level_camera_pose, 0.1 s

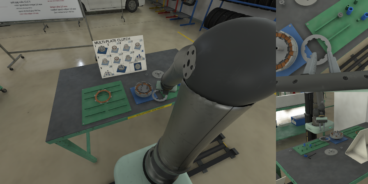R 176 526 475, 14 87 48, 98 -4 -21, 25. Base. Camera 627, 0 75 66, 100 0 0
R544632369514587548598496479025 B500500500

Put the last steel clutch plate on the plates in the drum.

R547633366519586547595495470025
